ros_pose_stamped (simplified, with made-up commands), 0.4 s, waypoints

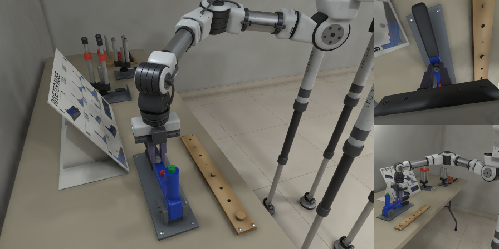R 810 195 852, 0 0 -100, -100 -9 0, 15. Base. Camera 856 709 1293, -20 -81 -55, -97 22 2
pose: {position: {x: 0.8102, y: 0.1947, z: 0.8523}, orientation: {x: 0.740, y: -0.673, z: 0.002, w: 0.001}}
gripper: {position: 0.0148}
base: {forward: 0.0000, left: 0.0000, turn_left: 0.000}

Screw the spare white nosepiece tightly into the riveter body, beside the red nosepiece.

pose: {position: {x: 0.8103, y: 0.1945, z: 0.8527}, orientation: {x: 0.363, y: -0.932, z: 0.000, w: 0.002}}
gripper: {position: 0.0079}
base: {forward: -0.0002, left: 0.0001, turn_left: 0.000}
